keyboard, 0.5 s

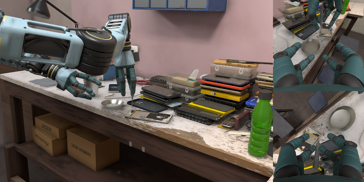R -29 274 985, 11 99 -4, -21 7 98, 44, tips 19 -30 131, 19 30 131, -19 10 129, -19 -14 131. L -157 293 1024, 89 42 -16, -17 0 -98, 87, tips 19 52 131, 19 -51 131, -19 -18 131, -19 18 131. Camera 1070, 0 27 96, 100 -1 0

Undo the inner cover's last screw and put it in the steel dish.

R> f4 e1 L> x1
